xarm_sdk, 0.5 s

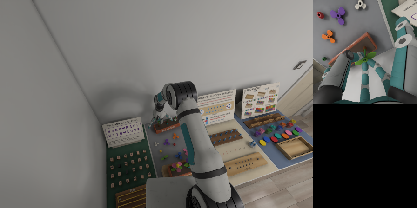R 657 126 135, 0 0 -100, 95 31 0, 13, tips 0 -15 146, 101 -33 138, 8 12 146, -7 11 146, -102 -33 138. Base. Camera 24 184 1009, 69 -4 -73, -5 -100 0
arm.set_servo_cartesian([657.2, 126.3, 134.6, 179.9, 0.1, 108.0])
arm.set_gripper_position(68)
arm.move_thumb(0.0, -15.2, 146.3)
arm.move_index(100.7, -32.5, 138.4)
arm.move_middle(7.8, 12.1, 145.7)
arm.move_ring(-7.0, 11.3, 145.9)
arm.move_little(-101.6, -33.1, 138.3)
base.move(0.0, 0.0, 0.0)

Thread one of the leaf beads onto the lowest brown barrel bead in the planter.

arm.set_servo_cartesian([657.5, 126.2, 89.9, 179.9, 0.1, 108.0])
arm.set_gripper_position(0)
arm.move_thumb(0.0, -11.2, 144.6)
arm.move_index(100.8, -32.5, 138.3)
arm.move_middle(7.8, 10.1, 144.8)
arm.move_ring(-6.5, 8.2, 145.0)
arm.move_little(-101.4, -33.1, 138.4)
